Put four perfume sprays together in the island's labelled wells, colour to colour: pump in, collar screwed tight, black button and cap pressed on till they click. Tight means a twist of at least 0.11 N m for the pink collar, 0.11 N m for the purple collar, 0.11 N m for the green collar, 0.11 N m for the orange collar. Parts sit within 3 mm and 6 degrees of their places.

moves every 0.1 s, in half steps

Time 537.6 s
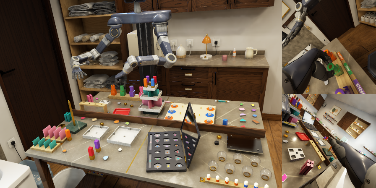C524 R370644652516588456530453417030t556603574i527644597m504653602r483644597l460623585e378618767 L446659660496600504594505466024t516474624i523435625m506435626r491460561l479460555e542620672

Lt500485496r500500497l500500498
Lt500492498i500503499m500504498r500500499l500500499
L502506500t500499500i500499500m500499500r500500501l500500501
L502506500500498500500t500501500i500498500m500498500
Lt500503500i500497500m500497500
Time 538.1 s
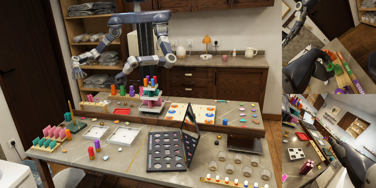C524 R370644652516588456530453417030t556603574i527644597m504653602r483644597l460623585e378618767 L446659660496600504594505466027t516475625i524433625m506433625r491460561l479460555e542621672

Lt500504500i500496500m500496500r500500501
Lt500506500i500494500m500493500r500500502l500500501
Lt500504500l500501502
Lr500500502l500501503
Lr499500502
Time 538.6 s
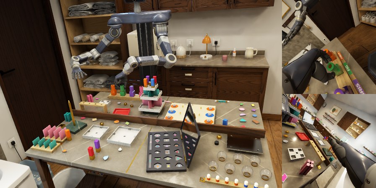C524 R370644652516588456530453417030t556603574i527644597m504653602r483644597l460623585e378618767 L446660660496600504594505466039t516480624i524427625m506426625r491460563l479461557e543621672

L502502502l500500502
L502504502t500495500i500502501m500504500r499500502l500500502
Li500504501m500505500
Lt499495500i500504500m500505500
Lt499496500i500506500m500505500
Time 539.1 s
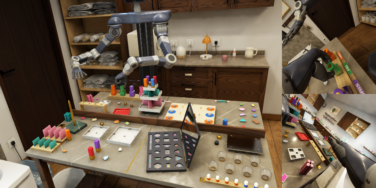C524 R370644652516588456530453417030t556603574i527644597m504653602r483644597l460623585e378618767 L446660660496600504594505466030t515476624i524430626m506431625r490460566l478461560e543621672

Lt500496500i500506500m500505500
Lt500496500i500505500m500505500
Lt500501500i500501500m500506500
Lt500496499i500503499m500502499
Lt501488497i499507498m500504498r500499499l500500498
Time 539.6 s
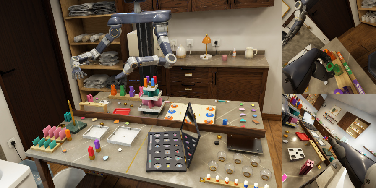C524 R370644652516588456530453417030t556603574i527644597m504653602r483644597l460623585e378618767 L446660660496600504594505466026t515476625i524434626m506435626r490460566l478461560e543621672

Lt501483496i499508498m500504498r500500497l501500497
Lm500505498
Lr500500497l501499497
Li499508498r500500497
Lt502486497l501500498
Lr500500497l500500498
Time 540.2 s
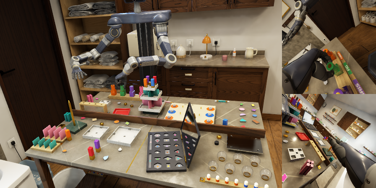C524 R370644652516588456530453417030t556603574i527644597m504653602r483644597l460623585e378618767 L446660660496600504594505466024t515474624i524434626m507435625r490460561l479460555e543621672

L502494502
L502490502m499506498r500499497l500500498
L502490502
Lr500499498l500499498
hold
